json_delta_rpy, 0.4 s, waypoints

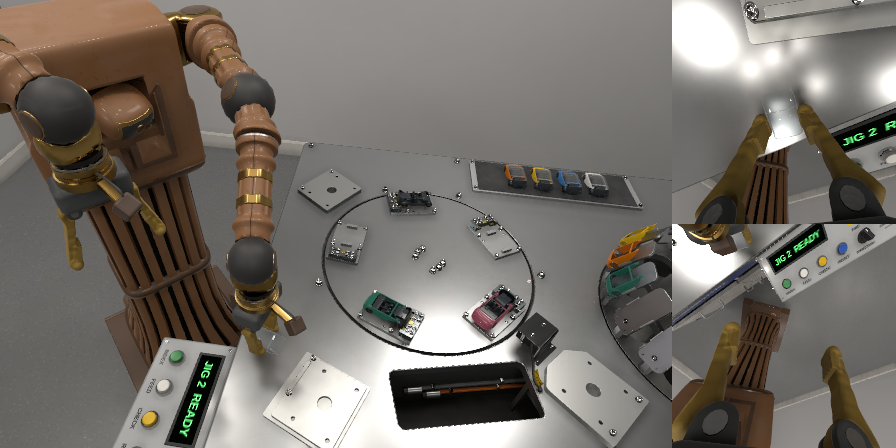R 481 -108 256, 0 0 -100, 0 -100 0, 100. L 598 40 18, -1 0 -100, 50 -86 -1, 35. Camera 1003 -131 726, -55 45 -70, 60 80 3

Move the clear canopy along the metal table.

{"right": {"position": {"x": 0.0, "y": 0.6, "z": 0.7}}, "left": {"position": {"x": 1.3, "y": 0.3, "z": -2.1}, "rotation": {"roll": 0.0, "pitch": -0.3, "yaw": 0.2}, "grip": 0.29}}
